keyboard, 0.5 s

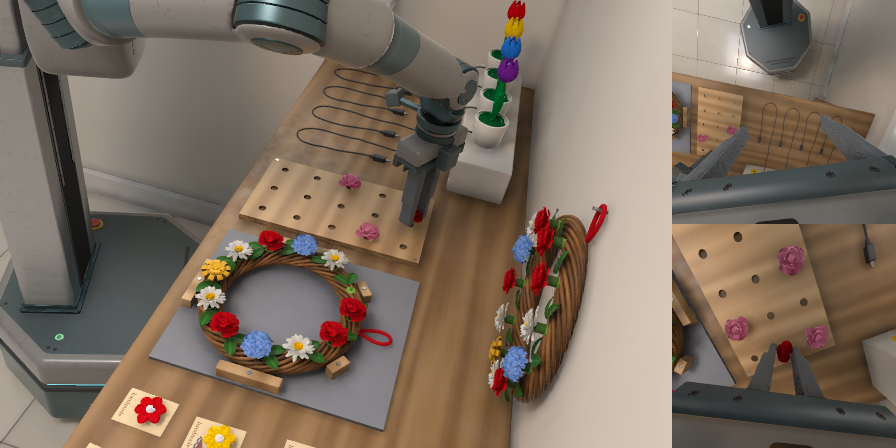R 222 694 854, 0 100 0, 71 0 70, 27. L 3 415 1187, 0 100 0, -8 0 100, 128. Camera 728, 8 65 76, 99 -12 0

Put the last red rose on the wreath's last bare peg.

R> a33 r46 s66 x3
